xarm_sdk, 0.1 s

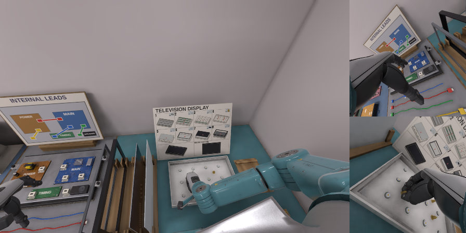R 306 -187 22, 0 0 -100, 97 -24 0, 1, tips 15 39 124, 24 58 125, 6 51 124. L 375 347 246, 0 0 -100, -100 0 0, 96, tips 15 12 123, 21 -106 124, 4 -106 125. Base. Head -20 45. Camera 96 -28 751, 67 -25 -70, -35 -94 0
right.set_servo_cartesian([306.5, -186.7, 22.0, -179.9, -0.2, 75.8])
right.set_gripper_position(8)
right.move_thumb(15.2, 38.6, 123.8)
right.move_index(24.0, 57.8, 125.1)
right.move_middle(6.0, 51.2, 124.2)
left.set_servo_cartesian([374.8, 347.1, 246.1, -180.0, 0.0, -90.0])
left.set_gripper_position(850)
left.move_thumb(15.1, 11.9, 123.1)
left.move_index(21.2, -105.6, 124.3)
left.move_middle(4.1, -106.2, 125.3)
base.move(0.0, 0.0, 0.0)
head.move(-20.2, 44.8)

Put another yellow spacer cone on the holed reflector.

right.set_servo_cartesian([306.5, -186.9, 21.5, -179.9, -0.2, 75.8])
right.set_gripper_position(25)
right.move_thumb(15.0, 37.7, 123.5)
right.move_index(24.0, 59.2, 125.0)
right.move_middle(6.0, 52.7, 124.2)
left.set_servo_cartesian([374.9, 346.9, 246.3, -180.0, 0.0, -90.0])
base.move(-0.1, 0.0, 0.0)
